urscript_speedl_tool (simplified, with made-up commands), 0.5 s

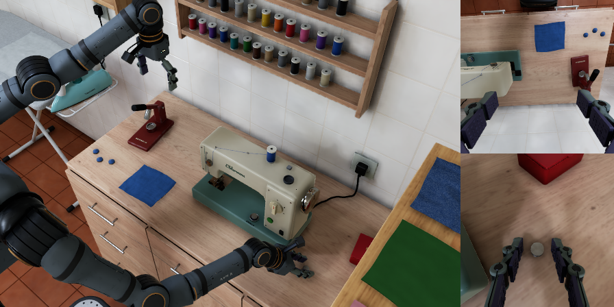R 214 1253 681, 68 71 20, 29 -1 -96, 42. L -218 810 1036, 0 100 0, -77 0 64, 106. Camera 1282, -1 73 68, 100 1 0

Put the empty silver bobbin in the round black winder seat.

right: speedl(in_tool([0.001, 0.000, 0.000, 0.01, 0.00, 0.01]), a=5)
right: rq_move(236)
left: speedl(in_tool([0.000, 0.000, 0.000, 0.00, 0.00, 0.00]), a=5)
left: rq_move(0)
